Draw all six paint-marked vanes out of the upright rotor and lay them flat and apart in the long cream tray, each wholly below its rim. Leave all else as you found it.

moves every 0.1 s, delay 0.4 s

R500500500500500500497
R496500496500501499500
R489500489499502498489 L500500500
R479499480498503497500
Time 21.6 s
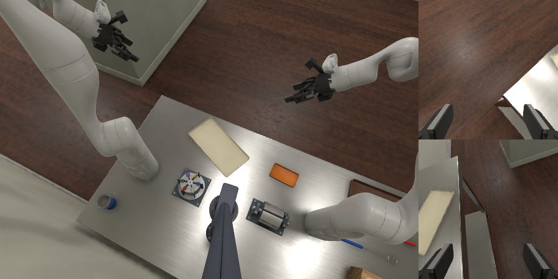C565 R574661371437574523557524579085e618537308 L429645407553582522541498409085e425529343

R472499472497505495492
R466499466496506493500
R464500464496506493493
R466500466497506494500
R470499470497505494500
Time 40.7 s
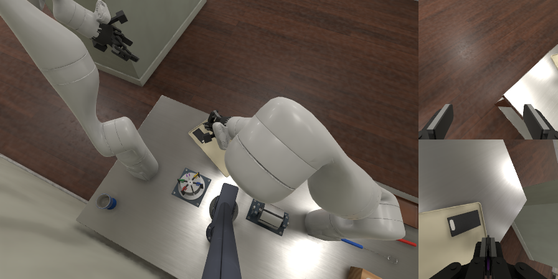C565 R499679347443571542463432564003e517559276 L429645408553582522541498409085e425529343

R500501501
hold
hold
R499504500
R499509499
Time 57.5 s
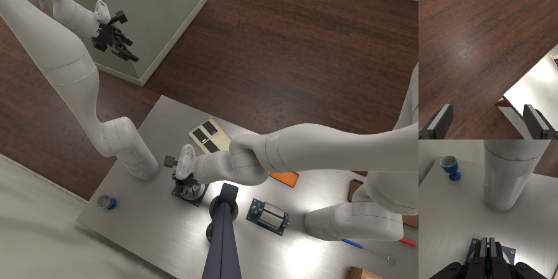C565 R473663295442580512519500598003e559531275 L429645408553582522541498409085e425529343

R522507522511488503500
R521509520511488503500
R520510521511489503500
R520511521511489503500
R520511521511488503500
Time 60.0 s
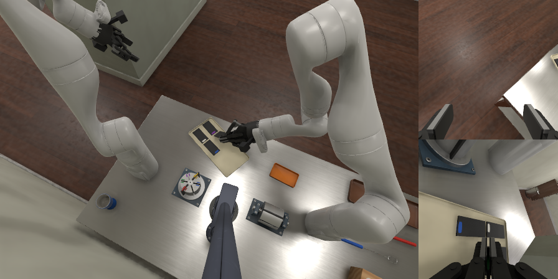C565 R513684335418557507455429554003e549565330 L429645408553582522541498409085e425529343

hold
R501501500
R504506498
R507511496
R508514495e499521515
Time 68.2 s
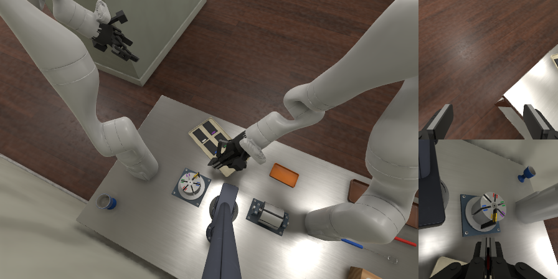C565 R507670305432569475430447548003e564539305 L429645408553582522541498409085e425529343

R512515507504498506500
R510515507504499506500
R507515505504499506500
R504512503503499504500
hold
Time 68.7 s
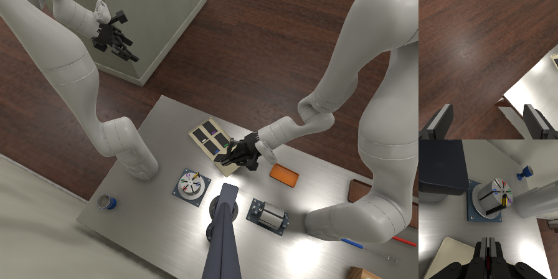C565 R515677310424562479436435540003e566550324 L429645407553582522541498409085e425529343

R501501500
hold
hold
R499504500
R499509501501499500500e494511508
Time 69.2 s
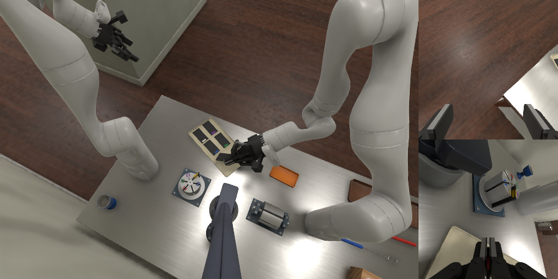C565 R517682312421558480439429537003e568558333 L429645408553582522541498409085e425529343

R499510501e493513509
R500509501500500500514
R500506500500500500500
hold
hold
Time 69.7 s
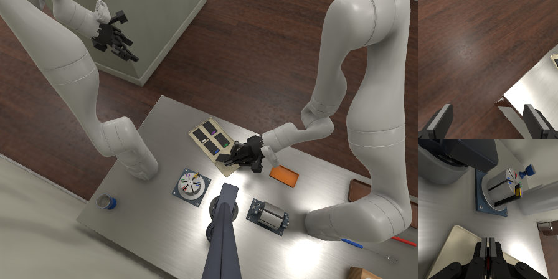C565 R517685312421558480439429536003e566562336 L429645407553582522541498409085e425529343

hold
hold
R501501500
R504505499
R508511498
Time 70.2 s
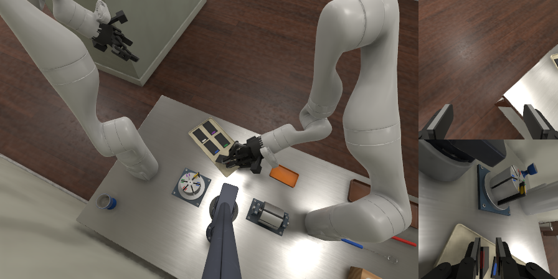C565 R517686312421558480439429536020e565563337 L429645408553582522541498409085e425529343

R509513499
R508513499
R507506498
R506498497
R506489497
R505484497e504481488
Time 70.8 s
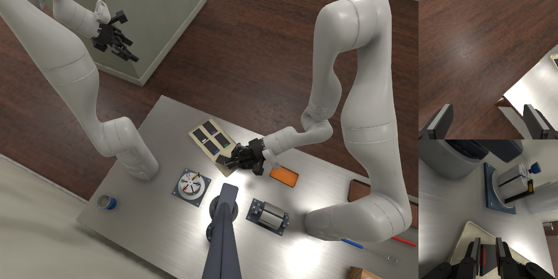C565 R520691312421558480439429535020e567570343 L429645407553582522541498409085e425529343

R504483497e503481486
R503485497
R502492499
hold
hold
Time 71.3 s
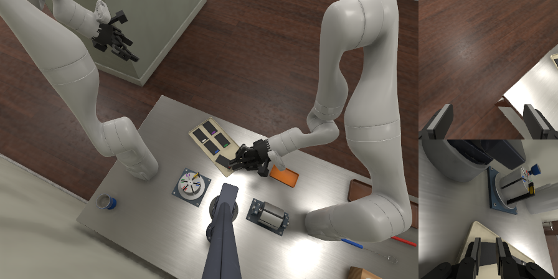C565 R523687310421558480439429536020e570564340 L429645408553582522541498409085e425529343

R497495499498500497500
R493491498496501494500
R490490498495502493500
R488491498495502493500
R487491497495502493500
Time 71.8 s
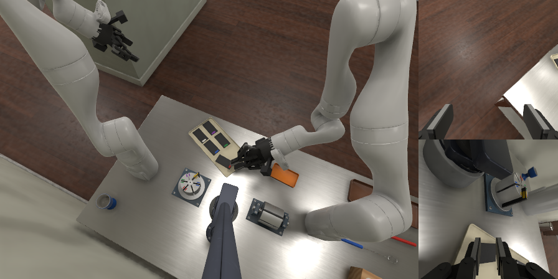C565 R524684309421558480439430536020e570559336 L429646408553582522541498409085e425529343

R487491496495502492500
R487492497495502492500
R487493497495502493500e486487471
R487493497495502493500e482489471
R487494496495502492500e483491471
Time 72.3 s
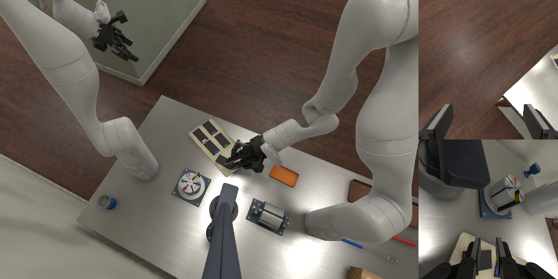C565 R518679308429566476432442545020e565546319 L429645408553582522541498409085e425529344

R486494497495502492500e485492473
R486494497496502493500e486494475
R486494497496502493500e485496476
R486494496495502492500e484498478
R485494496495502492500e483500479
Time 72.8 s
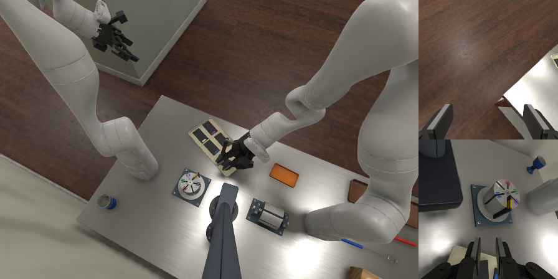C565 R510675306438574472426458553020e556541303 L429645408553582522541498409085e425529344

R484495496495502492500e482502481
R484496496494502492500e480505482
R483496495494502491500e476508482
R481497495493503490500e473511482
R481500495493503491500e473514486
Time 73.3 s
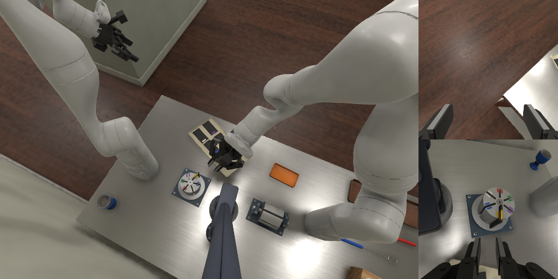C565 R502671304448579467423475559020e547540291 L429645408553582522541498409085e425529344

R486503496495502493500e479513493
R492505497496501495500
R496504499
hold
R500500500500500500500
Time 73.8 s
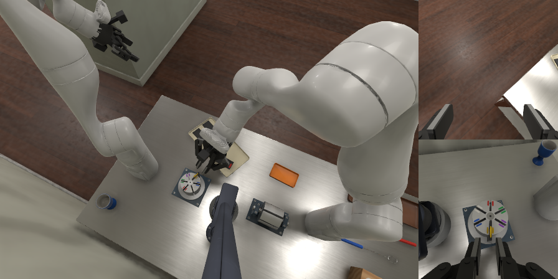C565 R492670302461583460424496565020e534546283 L429645408553582522541498409085e425529343

hold
hold
R499507500
R498514499
R499516498
R498513498
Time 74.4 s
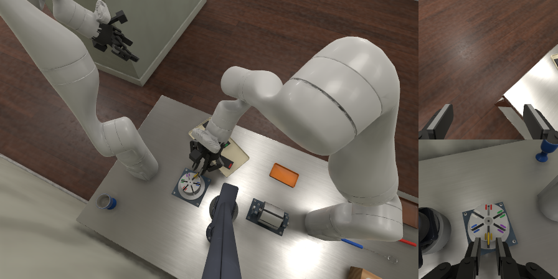C565 R491671301463583458424500565020e533547283 L429645408553582522541498409085e425529343

R499509499
hold
hold
R500499500500501500480
hold
